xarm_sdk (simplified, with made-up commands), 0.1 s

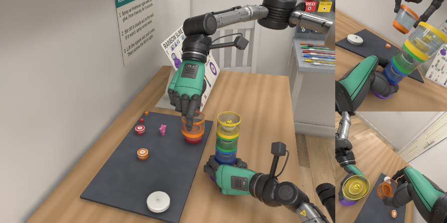R 530 -87 197, 1 0 -100, 26 97 0, 33, tips 15 13 124, 15 78 125, 7 45 62, -10 42 56, -22 42 51. L 445 -115 39, 9 -93 -36, -99 -10 1, 39, tips 15 -16 124, 24 -68 125, 6 -73 125, -10 -44 55, -22 -42 51. Base. Camera 536 456 558, 9 -84 -53, -100 -7 -4
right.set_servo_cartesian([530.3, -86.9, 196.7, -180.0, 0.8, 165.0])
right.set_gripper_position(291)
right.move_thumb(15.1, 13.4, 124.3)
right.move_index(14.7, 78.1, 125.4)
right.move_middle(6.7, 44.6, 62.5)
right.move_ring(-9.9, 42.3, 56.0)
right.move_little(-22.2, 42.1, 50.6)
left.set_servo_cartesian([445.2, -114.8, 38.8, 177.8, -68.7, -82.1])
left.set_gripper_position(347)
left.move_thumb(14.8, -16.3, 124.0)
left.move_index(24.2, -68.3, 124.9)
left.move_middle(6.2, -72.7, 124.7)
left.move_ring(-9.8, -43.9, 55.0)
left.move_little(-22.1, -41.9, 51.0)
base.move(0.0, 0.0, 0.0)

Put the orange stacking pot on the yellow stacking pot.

right.set_servo_cartesian([509.4, -88.9, 234.4, -180.0, 0.1, 179.5])
right.set_gripper_position(158)
right.move_thumb(16.0, 34.2, 121.3)
right.move_index(16.8, 58.5, 122.4)
right.move_middle(6.7, 44.7, 62.5)
right.move_ring(-10.7, 43.7, 56.1)
right.move_little(-21.9, 42.1, 50.5)
left.set_servo_cartesian([445.3, -114.9, 38.8, 177.2, -69.0, -81.5])
left.set_gripper_position(217)
left.move_thumb(16.0, -51.4, 114.1)
left.move_index(22.4, -52.5, 120.0)
left.move_middle(5.5, -55.8, 118.6)
left.move_ring(-9.9, -43.6, 55.0)
left.move_little(-21.8, -41.9, 51.0)
base.move(0.1, 0.0, 0.0)
